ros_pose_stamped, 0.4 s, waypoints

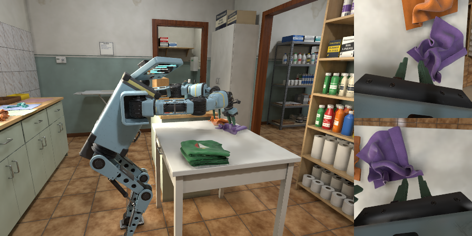R 742 -119 906, 36 11 -93, 29 -96 0, 27. L 696 31 914, 15 1 -99, 84 -53 12, 28. Base. Camera 7 -1365 1291, 24 94 -25, 97 -25 1
right_pose: {position: {x: 0.7420, y: -0.1189, z: 0.9059}, orientation: {x: -0.971, y: -0.142, z: -0.190, w: 0.030}}
right_gripper: {position: 0.0272}
left_pose: {position: {x: 0.6961, y: 0.0314, z: 0.9136}, orientation: {x: 0.871, y: 0.486, z: 0.067, w: 0.034}}
left_gripper: {position: 0.0280}
base: {forward: 0.0000, left: 0.0000, turn_left: 0.000}

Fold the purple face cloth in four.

right_pose: {position: {x: 0.7436, y: -0.1281, z: 0.8855}, orientation: {x: -0.965, y: -0.174, z: -0.194, w: 0.038}}
left_pose: {position: {x: 0.6950, y: 0.0195, z: 0.8916}, orientation: {x: 0.952, y: 0.286, z: 0.111, w: -0.008}}
base: {forward: 0.0001, left: 0.0000, turn_left: 0.000}
